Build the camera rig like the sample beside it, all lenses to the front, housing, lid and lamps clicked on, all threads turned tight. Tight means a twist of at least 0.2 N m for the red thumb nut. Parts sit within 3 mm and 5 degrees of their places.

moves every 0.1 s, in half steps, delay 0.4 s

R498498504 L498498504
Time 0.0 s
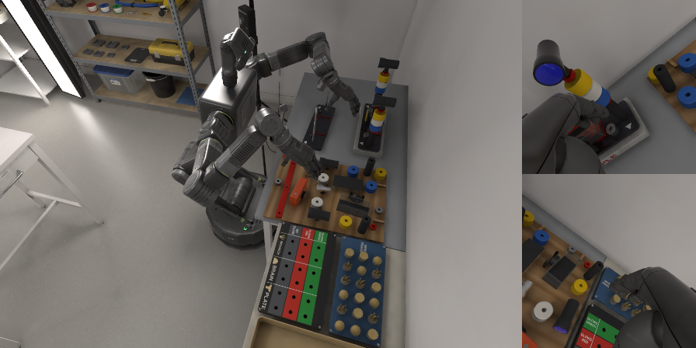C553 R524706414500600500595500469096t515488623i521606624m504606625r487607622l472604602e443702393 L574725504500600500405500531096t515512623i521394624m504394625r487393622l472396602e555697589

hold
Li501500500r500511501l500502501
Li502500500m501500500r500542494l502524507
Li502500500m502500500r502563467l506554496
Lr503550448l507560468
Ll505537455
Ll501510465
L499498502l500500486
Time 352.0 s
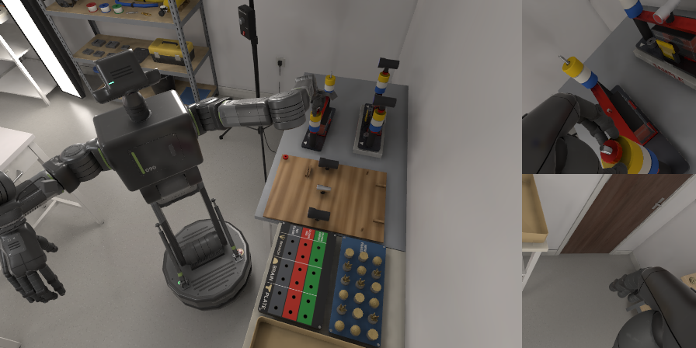C553 R374670314500600500547500412096t515488623i521606624m504606625r487607622l472604602e303673338 L549725507500600500455500411028t516474624i524431625m506432625r490457556l478458551e511647420

L499500502496526498500t500495498i500503499m500502499
L500500500496558498500t501488496i499507498m500506498r500500498l500499499
L498500499498568499500t502481494i499511497m500509497r500500497l501500497
L496500500500566500500t502480494i498511497l501499497
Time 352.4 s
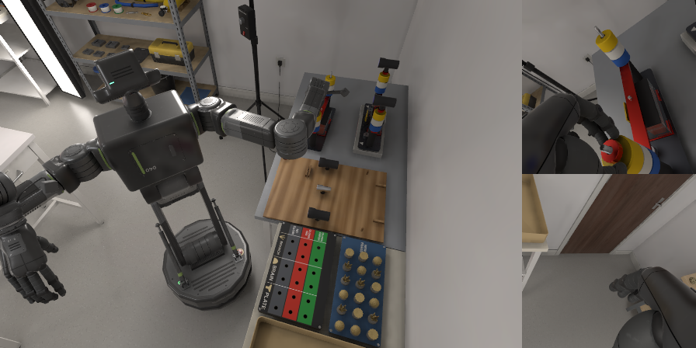C553 R374670313500600500547500412096t515488623i521606624m504606625r487607622l472604602e303673338 L549725507499600501490501400027t515473625i524431626m506432625r490460565l479461558e514668412

L497500501500564500500i498511498m500507498r500500497e503454539
L497500501500572500500t499485495i498511497m500507498r500500497l501499498
L498500499500582500500l500500498
L500500500501590498500t497486495i499512497r500499497l500500498
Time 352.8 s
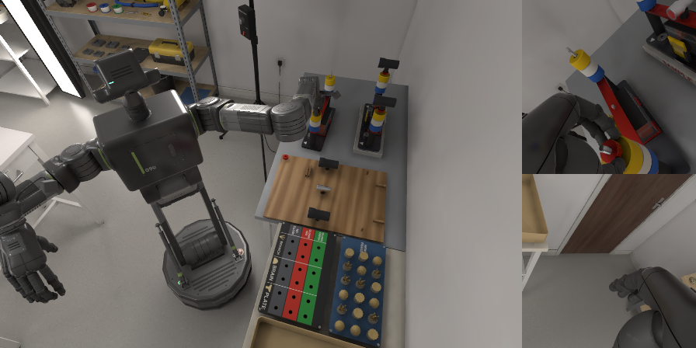C553 R374670314500600500547500412096t515488623i521606624m504606625r487607622l472604602e303673338 L549725507500600499454499411019t517468623i524432625m506435624r490460563l479461557e513655416

L499500502501602498500
L499500502500610500500t497485495r500499497l500499498
L499500502500614500500e527502603
L499500502498616499500
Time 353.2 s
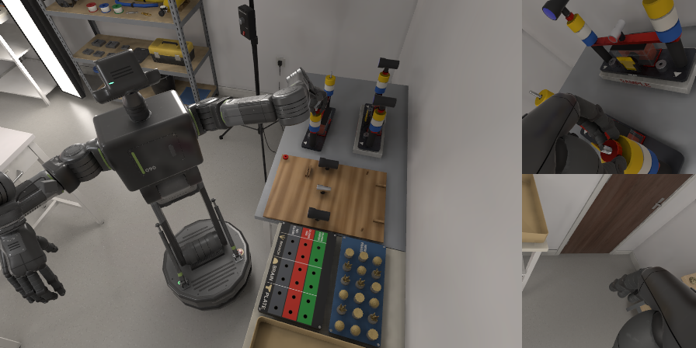C553 R374670314500600500547500412096t515488623i521606624m504606625r487607622l472604602e303673338 L548725507499600500415499447019t518467623i524432625m506435624r490460560l479460554e515648425

L500500500498614499500i498509498r500499498l500499499
L500500500499610502500
L500500500499596502500
L500498500500570500500t497489497i499507498m500504499e503508544
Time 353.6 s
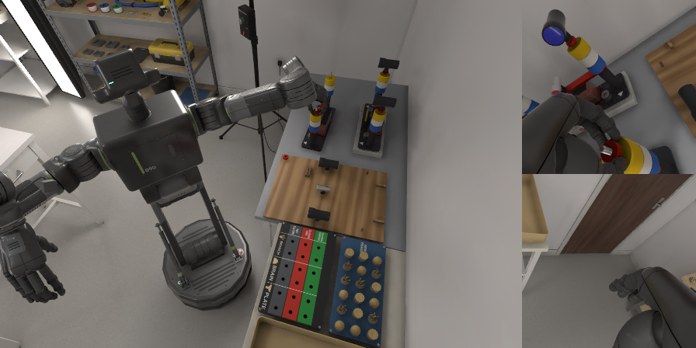C553 R374670314500600500547500412096t515488623i521606624m504606625r487607622l472604602e303673338 L548725507500600501403500522018t517468624i524433625m506436624r490458557l478459552e521648443

L501498498500512500500t499497499i500502499m500501499
L502500496500456500500t500501500i500499500m500499500r500500501
L502500496500414500500t500501500m500499500e490476457
L500500496500396500500t501501500i500498500m500498500
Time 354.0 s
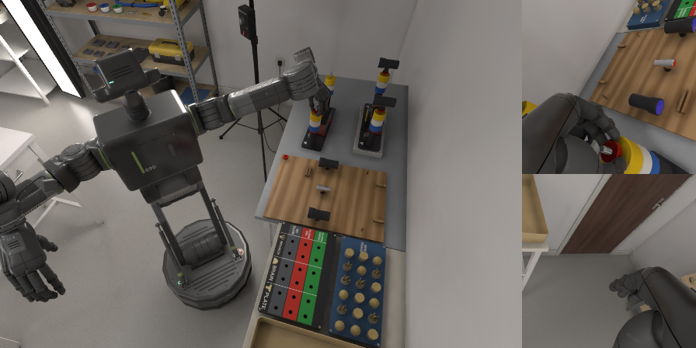C553 R374670314500600500547500412096t515488623i521606624m504606625r487607622l472604602e303673338 L548725508500600500442500582018t518468624i524433626m506436624r490458556l478459551e524653458

L500500496499388502500i500498500
L500500496499386502500t502500500m500499500
L501500494500386500500e475492401
L500500496500386500500t502500500
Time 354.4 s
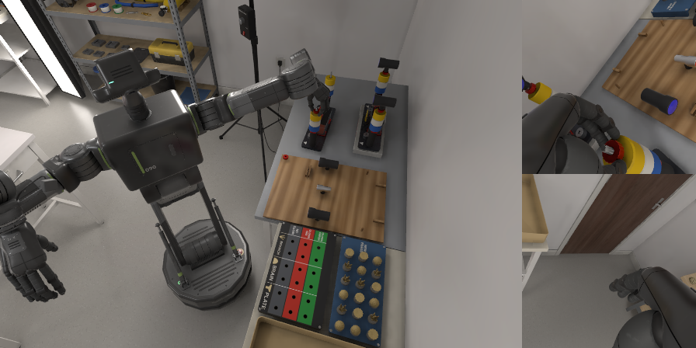C553 R374670314500600500547500412096t515488623i521606624m504606625r487607622l472604602e303673338 L548725508501600500417500557023t516471624i524432626m506435625r490458557l478458551e523649456

L500500496500390500500
L501502498501396503500t503500500i500501500e464494424
L501500498501412503500m500501500
L501500498502426501500
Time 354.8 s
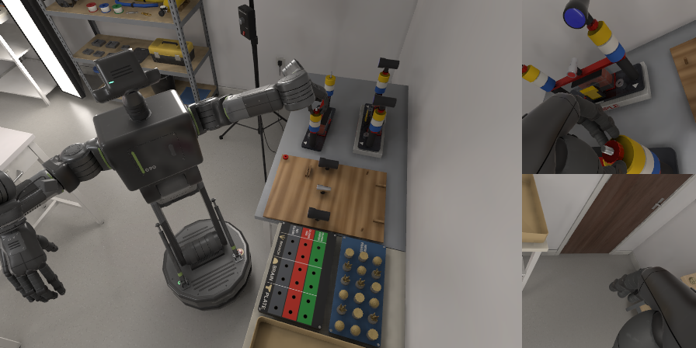C553 R374670314500600500547500412096t515488623i521606624m504606625r487607622l472604602e303673338 L548725508500600500402500479025t516472624i524430626m506433625r490458557l478458551e519646439

L502500501503436499500t499500500
L504500502500438500500e509586446
L502500501500434500500i500499500e517624448
L500500500502436501500t497499501i499505500m500503501r500502509l501502508
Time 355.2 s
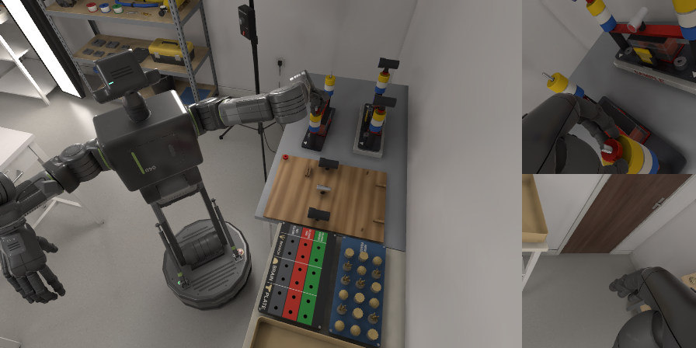C553 R374670314500600500547500412096t515488623i521606624m504606625r487607622l472604602e303673338 L548725507499600499438499422024t519471624i524431626m506433625r490458557l478458551e512645423

L500500500502458501500t497498501i499506500m500503501
L499500502500490500500t498500500i499502499m501500500
L498502499496532500500t500494498i499505498m500503498r500500501l500500501
L498502499496560498500t501486495i499507497m500506497r500500497l500500497
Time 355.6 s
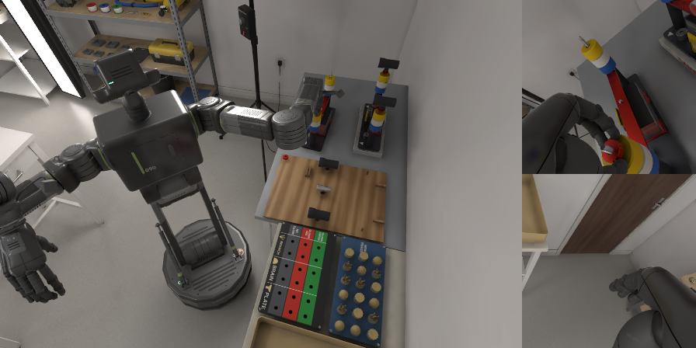C553 R374670314500600500547500412096t515488623i521606624m504606625r487607622l472604602e303673338 L548725507500600500479500402023t517471624i524431626m506434625r490458557l478459552e513660413

L498500499498568499500t501485495i499509497m500507497
L496502498500566500500t500488496i499508498m500505498r500500497e495424542
L498500499500566500500t499487496i499507498m500506498r500500497l501499498
L497500501500572500500t499487496m500508497l501499498e514478543
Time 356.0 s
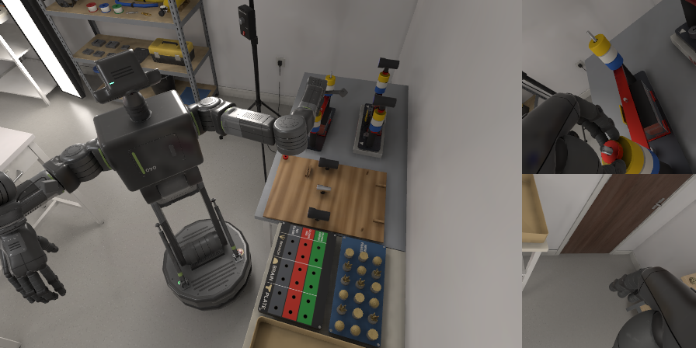C553 R374670314500600500547500412096t515488623i521606624m504606625r487607622l472604602e303673338 L549725507499600500476500403021t516470624i524433625m506435625r490460565l479461559e514665412

L497500501501582498500t499486496i499506499r500500497l501499498
L500500500501592498500t499485495i499507499m500509497l500500498
L500500500498602499500t499484495r500499497l500500498
L499500502498610499500l500500498e529494604
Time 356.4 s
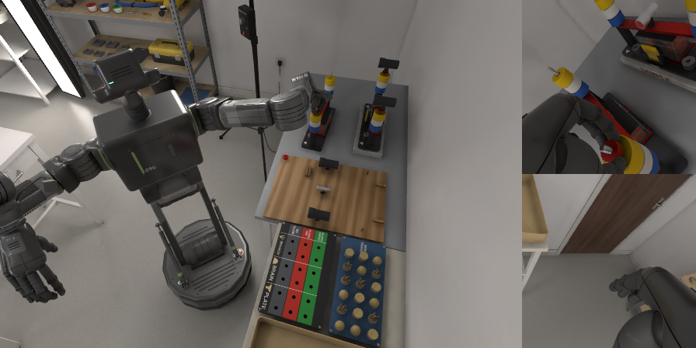C553 R374670314500600500547500412096t515488623i521606624m504606625r487607622l472604602e303673338 L548725507499600500434499425017t517468623i523436624m506435624r490460561l479460555e513649420

L499500502498614499500
L499500502500612500500
L500500500500612500500r499499499l500499499
L500500500498610499500
